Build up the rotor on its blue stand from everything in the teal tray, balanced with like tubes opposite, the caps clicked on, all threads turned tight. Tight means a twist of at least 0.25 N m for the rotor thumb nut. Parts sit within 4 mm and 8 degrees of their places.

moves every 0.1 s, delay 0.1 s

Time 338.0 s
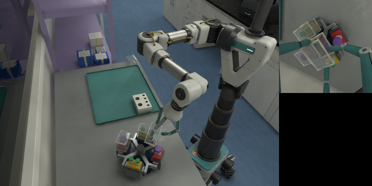C542 R525698402472595510516515402062t500453699i514508695m458528700e510626482

R517503482
R508501492
R502500499499499500500
hold
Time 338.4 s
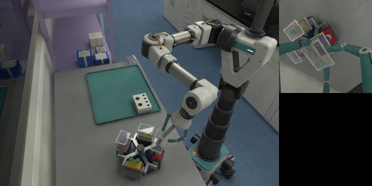C542 R530699395470595510518516403062t500453699i514508695m458528700e515624472

hold
R501502501498500497500
R500506502496501494500
R498511504494501491500
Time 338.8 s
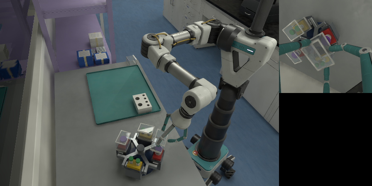C542 R530700395472596508519514403062t500453699i514508695m458528700e514624473

R498515505492501490500
R502523505493500494500
R506530504495500501500
R508531503497500506500
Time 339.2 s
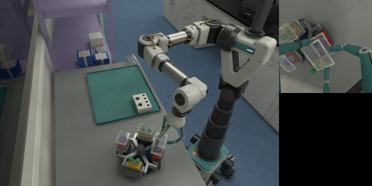C542 R530706396481598501519504402062t500453699i514508695m458528700e510629481

R508526501498500506500
R507520501499500504500
R504515501
R503511501
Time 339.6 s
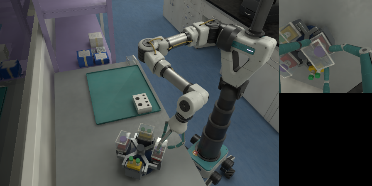C542 R532715397476597499519503402062t500453699i514508695m458528700e511635481

R502507501
R501503500
hold
R498499499
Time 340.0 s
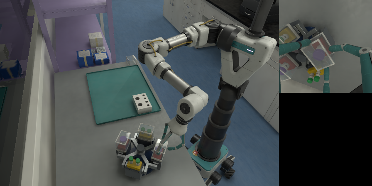C542 R532718397475597499519503402062t500453699i514508695m458528700e511637480

R496498498
R495498497501500498500t501523497m522470493
R495498497501500494500
R494499497502500491500e498499503
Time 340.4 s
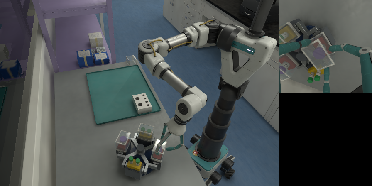C542 R530718397477597499519504402062t500453699i514508695m459528700e511637481

R493500498503500490500e498498503
R496500499502500492500
R501500499501500496500
hold
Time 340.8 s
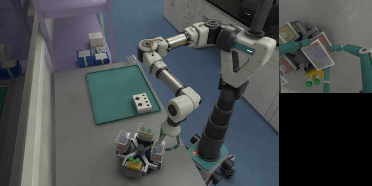C542 R529719396487599502519504402062t500453699i514508695m459528700e510636482

hold
hold
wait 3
R501501500
R501504500
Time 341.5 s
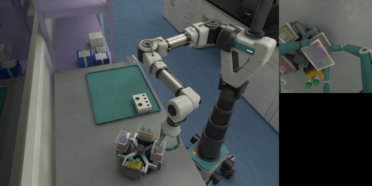C542 R529719396488599502519504402062t500453699i514508695m458528700e510637482

R501506500
R502507500
R502509500
R501511500
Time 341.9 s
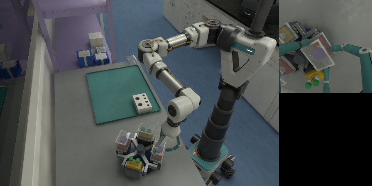C542 R529720396487599502519504402062t500453699i514508695m458528699e510637481

R501512501
R501514501
R501516501m530480495
R501517501
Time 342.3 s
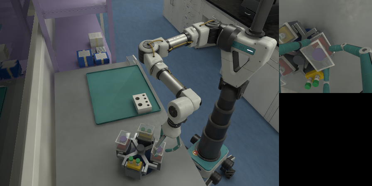C542 R529721396486599502519505402062t500453699i514508695m458527699e511638481

R501499500500500499500
hold
hold
hold
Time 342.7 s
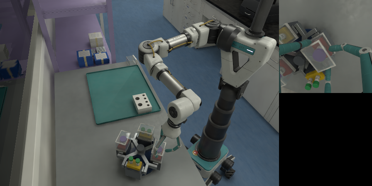C542 R529721396486599503518505402061t500455699i514508695m462531699e511638481

hold
hold
R502498500500499499500t500511499m513487498
Rt500501500m500500501
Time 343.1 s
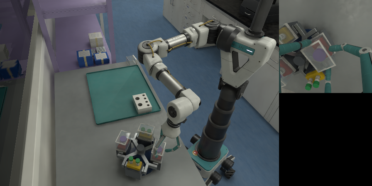C542 R529721396487599502518505402061t500455699i514508695m462531699e511638481

Rt500499500i501501500m499500500
Rt500499500i502501500m499501500
Rt500498499i503502500m499501499
Rt500498500i503502500m499501500
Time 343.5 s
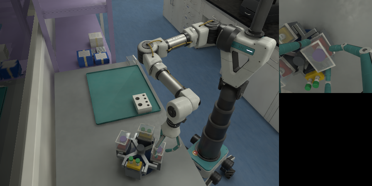C542 R529721396488599502518504402065t500453699i515509695m459532700e510638481

R502499500t500492500i514508503m492501500
Rt500487501i525514504m487501500
Rt500491501i528516504m490499500
Rt500498500i519511502m496498500
